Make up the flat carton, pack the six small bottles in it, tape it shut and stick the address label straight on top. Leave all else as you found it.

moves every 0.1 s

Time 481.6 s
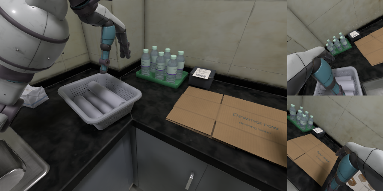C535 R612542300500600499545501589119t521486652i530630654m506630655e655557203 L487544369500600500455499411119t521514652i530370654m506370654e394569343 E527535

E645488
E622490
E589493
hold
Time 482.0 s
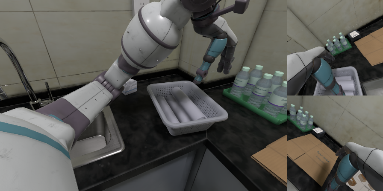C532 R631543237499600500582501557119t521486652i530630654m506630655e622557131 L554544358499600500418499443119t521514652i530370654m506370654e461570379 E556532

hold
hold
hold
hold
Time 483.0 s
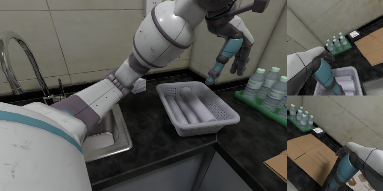C533 R631543233499600500584501554119t521486652i530630654m506630655e619557128 L558544357499600500416499446119t521514652i530370654m506370654e465570380 E557533

E382530
E361535
E354537
E362534
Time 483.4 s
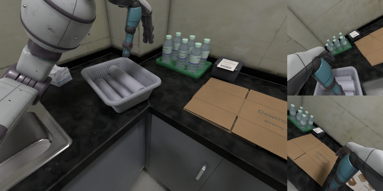C541 R610540303500600499543501590119t521486652i530630654m506630655e655555206 L484542370500600500457499410119t521514652i530370654m506370654e392567342 E526541

E385529
E419520
hold
hold
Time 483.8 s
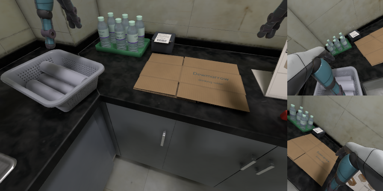C546 R581539337500600499511501599119t521486652i530630654m506630655e655553261 L439540358500600499489499401119t521514652i530370654m506370654e362566301 E506546

hold
hold
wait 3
R500499500 L500499500
R500495500e501494498 L500495500e500495499
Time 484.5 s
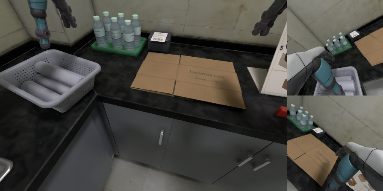C546 R579539338500600499509501600119t521486652i530630654m506630655e655553263 L437540357500600499491499400119t521514652i530370654m506370654e361566299 E506546

R500490499e501487496 L500490499e500490498
R500485499e502481495 L500485499e500485497
R500481499e501478495 L500481499e501483498
R500477500e500475495 L500477500e502479498
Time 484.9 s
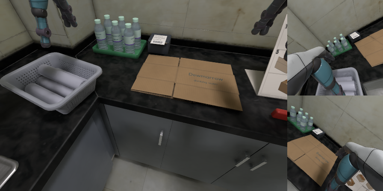C546 R579539339500600499509501600119t521486652i530630654m506630655e655551263 L437540358500600499491499400119t521514652i530370654m506370654e361565300 E506546

R500473500501500500500e500472496 L500473500e502476498
R500470500e499471497 L500471500501500500500e503474500
R500471499e499472498 L500471500e503475500
R500475500e499475497 L500475500e502476499
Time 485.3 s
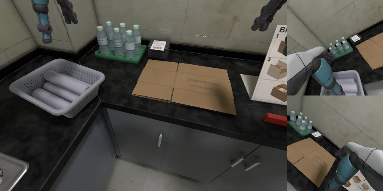C546 R580537342500600500509500600119t521486652i530630654m506630655e655550265 L438538361500600500491500400119t521514652i530370654m506370654e363566303 E506546

R500478500e500476497 L500478500e501477497
R500478500e500476497 L500478500e500477498
R500478500e500478498 L500478500e501479499
R500479500e499479498 L500478500e502480499
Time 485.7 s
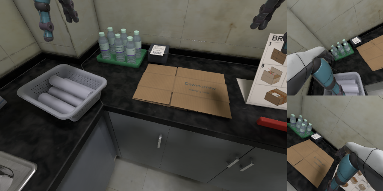C546 R580536344500600500510500600119t521486652i530630654m506630655e655549266 L438538363500600500491500400119t521514652i530370654m506370654e363565304 E506546

R500478500e499477498 L500477500e502479498
R500476500e500475497 L500475500e501476498
R500476500e500475497 L500477500e500476498
R500477500e500477497 L500478500e500478498
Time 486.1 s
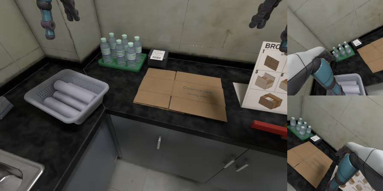C546 R580537346500600500509500600119t521486652i530630654m506630655e655549268 L438538365500600500491500400119t521514652i530370654m506370654e364565306 E506546

R500478500e500477496 L500479500e500479497
R500477500e500475496 L500477500e501477497
R500476500e500474496 L500476500e501476497
R500475500e500474496 L500475499e501475497
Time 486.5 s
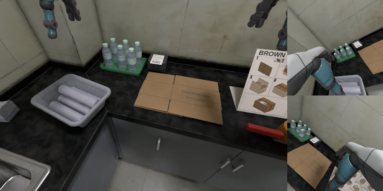C546 R580537348500600500510500600119t521486652i530630654m506630655e655549269 L438538368500600500491500400119t521514652i530370654m506370654e365566307 E506546

R500475500e500474495 L500475499e500475496
R500474499501500500500e500472494 L500474500e500474496
R500476499e500473494 L500476500e500475495
R500476499e500473494 L500476499e501476495
